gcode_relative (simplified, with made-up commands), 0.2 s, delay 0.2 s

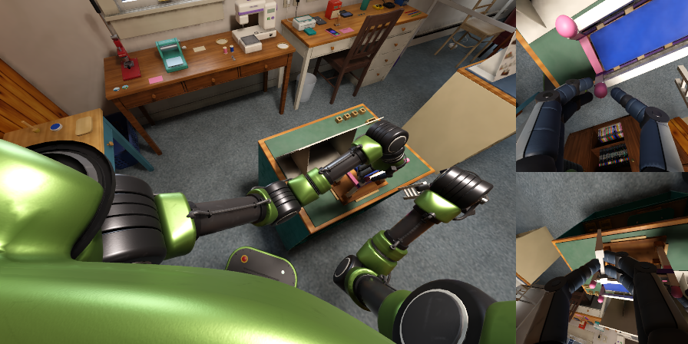R 503 -456 274, 34 -14 -93, -48 82 -30, 2, tips 0 -10 145, 12 8 147, -12 9 146. L 520 -287 230, -1 0 -100, 19 -98 0, 25, tips 0 21 145, 12 -21 147, -12 -20 147. Base. Camera 97 17 835, 47 15 -87, 30 -96 0

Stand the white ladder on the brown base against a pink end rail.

T1 G91 G1 X11.5 Y-4.3 Z1.8 A-0.4 B-0.1 C-0.5 S0.2
T2 G91 G1 X0.6 Y1.3 Z21.8 A0.0 B0.0 C0.0 S25.2
